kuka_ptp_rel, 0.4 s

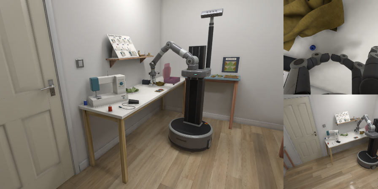R joints 99 53 5 84 -19 50 -139, 4 -627 63, 0 0 -100, 82 58 0, 1, tips 0 -15 158, 30 122 160, 0 10 160, -30 121 160. Torso joints 772. Base. Camera 1952 720 533, -75 -61 -27, -62 78 -3

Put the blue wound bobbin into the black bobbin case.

PTP_REL {A1 3.42, A2 5.95, A3 0.77, A4 -10.84, A5 -2.70, A6 5.99, A7 -9.62}
GRIP(23.1)
SET_thumb({thumb_x 0.0, thumb_y -3.2, thumb_z -0.3})
SET_index({index_x 0.0, index_y 1.6, index_z -1.0})
SET_middle({middle_x 0.0, middle_y 5.2, middle_z 0.3})
SET_ring({ring_x 0.0, ring_y 1.0, ring_z -1.1})
